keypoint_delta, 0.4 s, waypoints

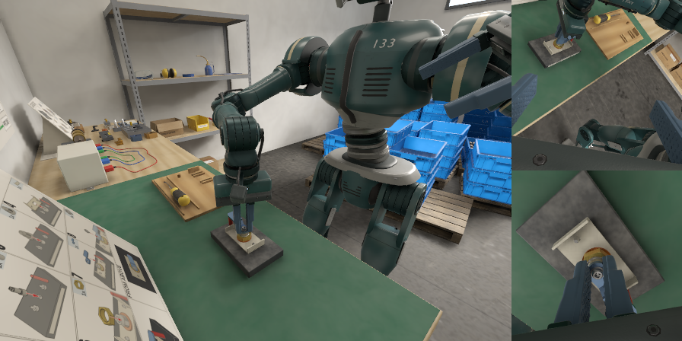R -37 321 410, -2 100 1, -97 -2 -23, 13. L 269 38 355, -74 55 38, 22 -34 91, 110. Base. Camera 388, -1 42 91, 100 3 0

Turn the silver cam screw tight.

R505500504483500522517501478 B500500500
